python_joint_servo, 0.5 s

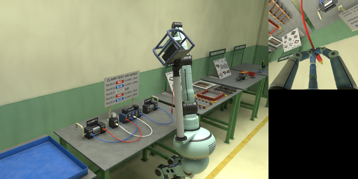R joints 44 -1 42 14 104 -65, 349 -211 601, 39 -22 -89, 82 52 23, 0, tips 0 -2 146, 11 9 146, -8 3 143. Torso joints 162. Base. Camera -880 1529 932, 65 -68 -32, -72 -70 3
arm.servo_j([0.766, -0.023, 0.732, 0.242, 1.822, -1.130])
arm.gripper.move(0.000)
arm.move_thumb(0.000, -0.002, 0.146)
arm.move_index(0.011, 0.009, 0.146)
arm.move_middle(-0.008, 0.003, 0.143)
torso.move(0.162)
base.move(0.000, 0.000, 0.000)

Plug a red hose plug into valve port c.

arm.servo_j([0.537, -0.099, 0.939, 0.134, 1.829, -0.974])
arm.gripper.move(0.021)
arm.move_thumb(0.000, 0.019, 0.130)
arm.move_index(-0.017, -0.009, 0.125)
arm.move_middle(0.014, -0.009, 0.126)
